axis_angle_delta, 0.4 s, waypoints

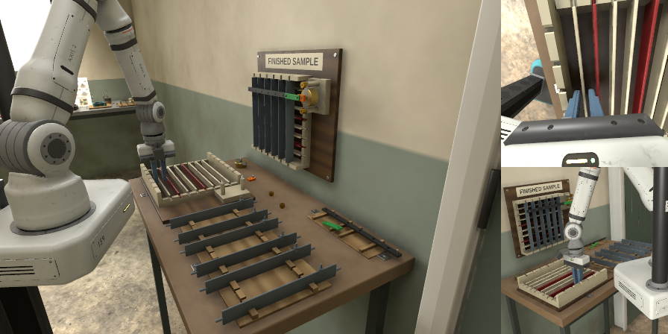R 199 350 39, 0 0 -100, 90 43 0, 15. Base. Camera 493 -622 423, 1 94 -34, 100 -2 -3

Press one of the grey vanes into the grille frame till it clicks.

position: 2.9 -2.9 2.0; rotation: 0.00 0.00 -1.00 12.5
base: 0.0 0.0 0.0
